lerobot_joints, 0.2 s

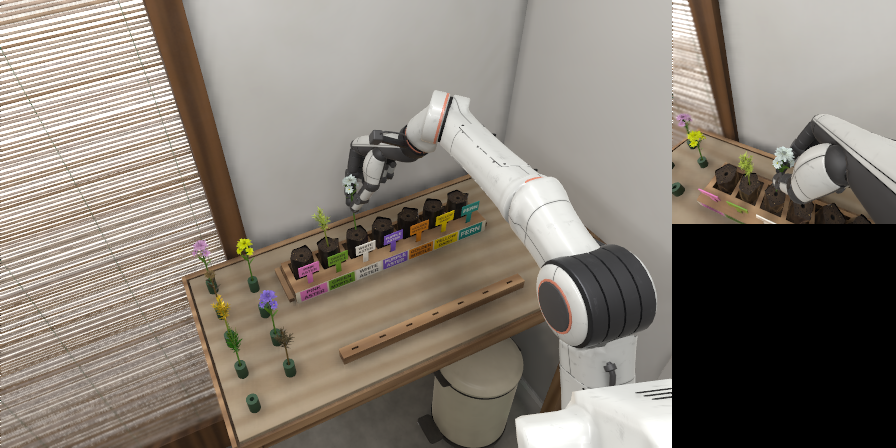R joints 4 17 80 15 61 -29, 727 98 185, -6 42 -91, 100 8 -3, 0, tips 21 56 176, 23 76 178, 9 64 90, -14 60 80, -31 60 72. Torso joints 341. Base. Camera -80 356 918, 70 -19 -68, -33 -94 -8
{"j1.pos": 4.0, "j2.pos": 16.5, "j3.pos": 80.5, "j4.pos": 15.3, "j5.pos": 61.0, "j6.pos": -28.9, "grip.pos": 0, "thumb_x.pos": 21.4, "thumb_y.pos": 56.2, "thumb_z.pos": 176.3, "index_x.pos": 23.3, "index_y.pos": 75.7, "index_z.pos": 177.9, "middle_x.pos": 9.4, "middle_y.pos": 64.2, "middle_z.pos": 89.6, "ring_x.pos": -14.1, "ring_y.pos": 60.0, "ring_z.pos": 79.7, "little_x.pos": -31.1, "little_y.pos": 59.6, "little_z.pos": 71.9, "t1.pos": 340.6, "forward.pos": 0.0, "left.pos": 0.0, "turn_left.pos": 0.0}

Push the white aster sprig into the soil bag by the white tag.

{"j1.pos": 4.0, "j2.pos": 16.3, "j3.pos": 80.7, "j4.pos": 15.3, "j5.pos": 60.9, "j6.pos": -28.9, "grip.pos": 0, "thumb_x.pos": 22.4, "thumb_y.pos": 63.9, "thumb_z.pos": 174.0, "index_x.pos": 25.0, "index_y.pos": 68.6, "index_z.pos": 175.8, "middle_x.pos": 9.4, "middle_y.pos": 64.2, "middle_z.pos": 89.5, "ring_x.pos": -14.3, "ring_y.pos": 60.4, "ring_z.pos": 79.6, "little_x.pos": -30.6, "little_y.pos": 59.6, "little_z.pos": 71.8, "t1.pos": 340.6, "forward.pos": 0.0, "left.pos": 0.1, "turn_left.pos": 0.0}
